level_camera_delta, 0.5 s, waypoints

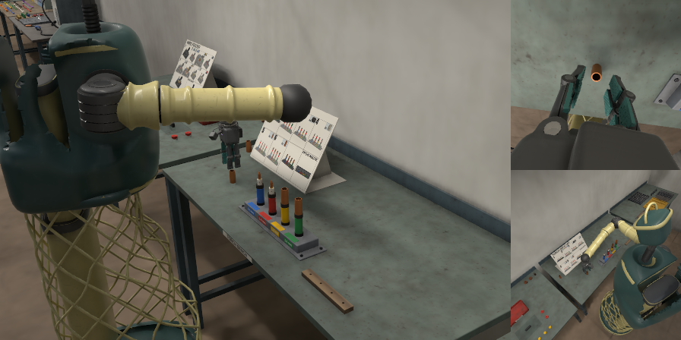R -139 867 1922, 0 100 0, 38 0 -92, 45. Base. Camera 957, -2 43 90, 100 5 0

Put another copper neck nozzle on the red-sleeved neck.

R500511500 B500500500
